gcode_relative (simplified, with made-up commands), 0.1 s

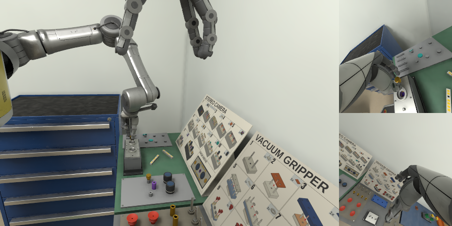R 569 -337 498, 0 0 -100, 100 0 0, 104, tips 9 -10 133, 25 112 135, 7 113 135, -11 113 131. L 527 227 92, 0 0 -100, 22 -97 0, 22, tips 15 -31 134, 26 -70 136, 7 -70 136, -11 -43 71. Base. Camera 516 -672 509, 19 93 -32, 98 -19 4

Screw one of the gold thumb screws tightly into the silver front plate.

T2 G91 G1 X-0.2 Y0.5 Z1.1 A-0.4 B0.2 C12.1 S22.4
